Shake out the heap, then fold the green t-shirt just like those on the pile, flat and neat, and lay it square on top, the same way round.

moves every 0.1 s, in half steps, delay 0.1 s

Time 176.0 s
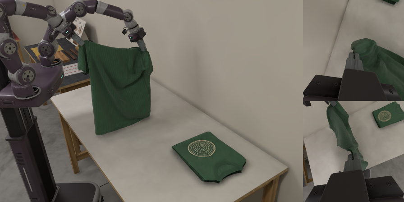C530 R398635639556580523532505405003e323570574 L478665690534594505432528433003e392596682

hold
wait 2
L499498498
L499498496
L499498496
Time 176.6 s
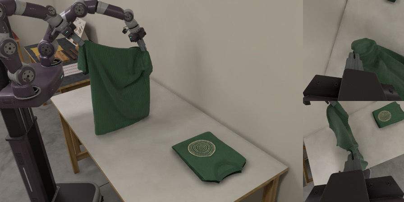C530 R398635639556580523532505405003e323570574 L478666690533594505432528433003e392596682

hold
hold
hold
hold
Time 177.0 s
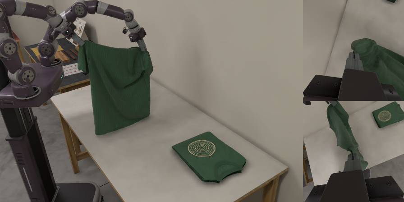C530 R398635639556580523532505405003e323570574 L479666690534594505432528433003e392596682

hold
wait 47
R510488478499498498500 L511486477492492491500
R523478456497498497500 L527476458484482485500
R528474447498498494500 L532472448481478482500
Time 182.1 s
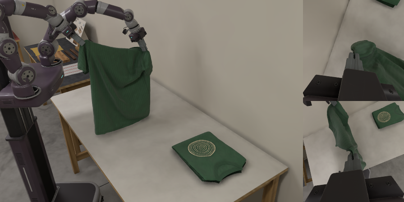C530 R402632634556579523533504406003e321570574 L483663684540592501440527425003e392596681

R528476447498498494500 L532474448480478483500
R526478448496498495500 L533476450480478483500
R526480451496498495500 L531478454481478482500
R526482454496498495500 L531478457481478482500
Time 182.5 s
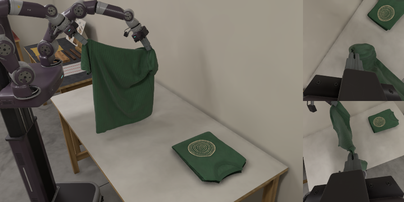C530 R407628624558578523535501406003e316571574 L489659674550587496455522414003e392596678

R526482454495500494500 L530480455480478483500
R526486454495500494500 L530482455479476482500
R525490452496498495500 L528486457480476480500
R525492452496498495500 L528488457481480482500
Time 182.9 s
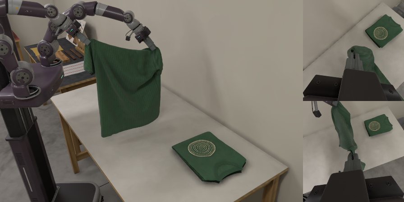C530 R414626613560577522537497407003e314571578 L497655664563577493475512404003e393597674

R526494451493500495500 L530492452481482485500
R532498445492502497500 L533494447481484485500
R537502439490502498500 L537498442481486485500
R537504436489502496500 L538498437481490487500
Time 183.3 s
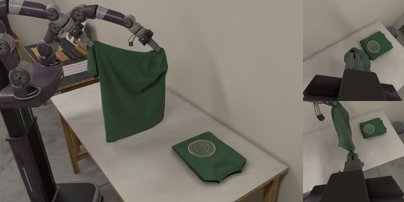C530 R422626601562577517537491407003e317570582 L505654652572569491487500401003e396602669

R536504434489502496500 L538500437481490487500
R534506436487504498500 L537500439481490485500
R533510437487504498500 L535502437481490485500
R528512444486504496500 L532504445478488484500
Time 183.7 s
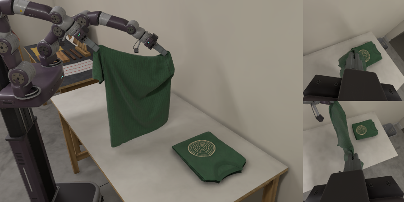C530 R429627588563577511535484408003e324569584 L513655639578562487493488401003e401610663

R523516456485504498500 L524510461476486484500
R504530486489500502500 L505524488481486493500
R485544516494496508500 L486542517488488505500
R472552535498494513500 L473550536492490512500
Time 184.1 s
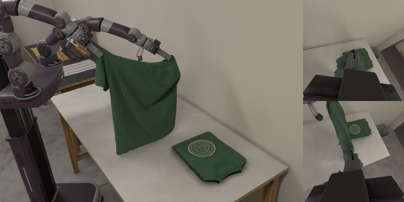C530 R431634584561579505536478409003e328569584 L515661635582557487502475403003e402615661

R469552543499492514500 L469554543496490514500
R467554545500492516500 L467556545498492515500
R469554543500494516500 L469556546499494517500
R469554543499496517500 L469556543500494518500
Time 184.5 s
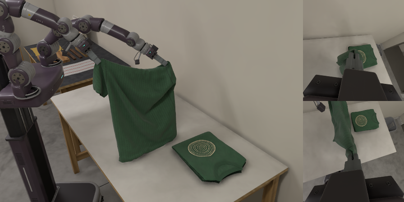C530 R425646593552585507543482411003e331569584 L509673645575565490511473404003e401614664

R466554543500496518500e527496503 L467554545501492520500
R464552544502494517500e528496505 L466552546500492518500
R466550546500494516500e528500508 L466552546500494518500
R463550546500494516500 L466552546502494517500
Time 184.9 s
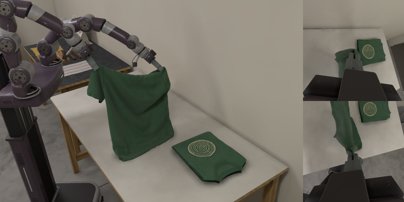C530 R418658603540591508548487413003e337569585 L503686655566575494519476405003e402614668

R464548547502494517500 L466550546502494517500
R464548547502496517500 L464550547500494518500
R466548546500496516500 L464550544500494518500
R464548544500494516500 L466550546500494516500
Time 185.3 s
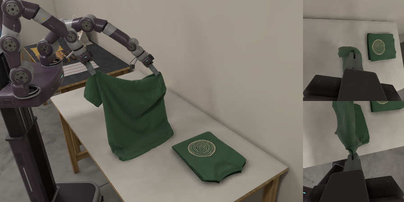C530 R411669612528595509552493415003e343570589 L496697664555583497526479406003e403615672

R464548544500494516500 L466550546500494516500
R467548545499496511500 L467548545502496514500
R467548545498496510500 L466548543502496511500
R467548545498496510500 L466550546504496510500
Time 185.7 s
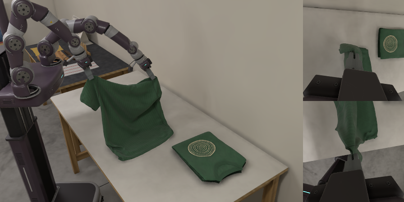C530 R403682623518598508555497417003e351573595 L488710676546589500532483407003e404619676

R466548546498496507500 L466548546504496510500
R467546545498496507500 L467548545501496510500
R466546543498496510500 L466546543501496510500
R466548543498496510500 L464548544502496511500
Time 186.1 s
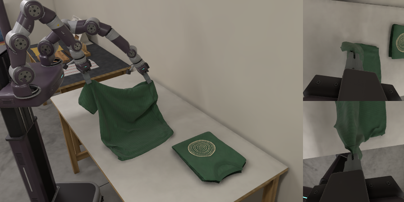C530 R397691632512599506557498418003e357577604 L482720685539592501535486407003e406623681

R467548545498496507500 L467548545502496511500
R467548545498496507500 L467548545502496509500
R467546545499496508500 L467546545502496509500
R466546543499496508500 L466546543504496510500
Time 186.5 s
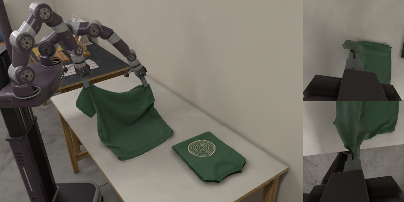C530 R390702641506600504560499420003e362584615 L475731695532595503538490408003e407629687

R467544542498496507500 L467542542502496509500
R480526526 L479524524501498504500
hold
R497498497501500502500 L497496497501500502500
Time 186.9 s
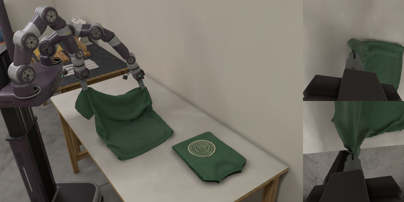C530 R386708648503600502561500421003e363589621 L471738701528596505540493409003e407632690

R497498497501500502500
R499498498
hold
hold
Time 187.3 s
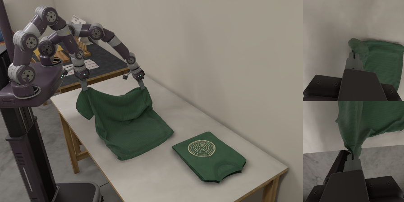C530 R386708647503600503561501421003e363589621 L471737701527596505540493409003e407633690

hold
hold
R498498494
hold
